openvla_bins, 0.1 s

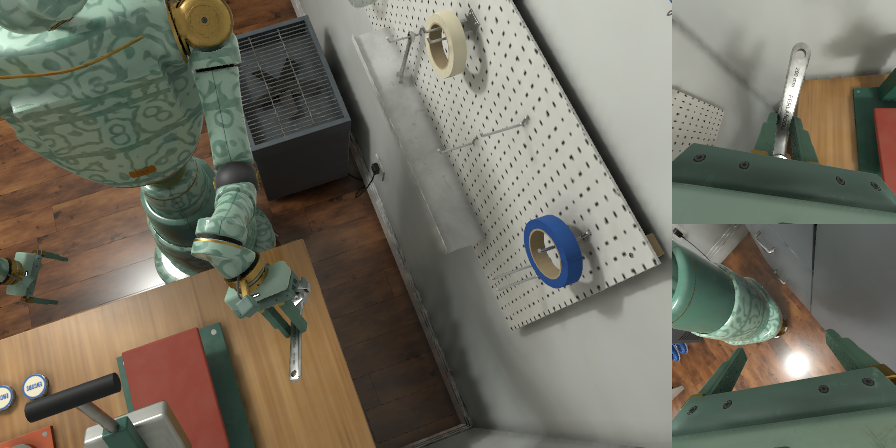R -777 157 1515, 47 24 85, -13 97 -21, 110. L -73 177 938, 51 72 47, -86 38 35, 21. Camera 2252, 0 -33 -95

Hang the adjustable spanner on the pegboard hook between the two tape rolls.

128 128 128 128 128 128 255 142 117 119 119 120 111 0
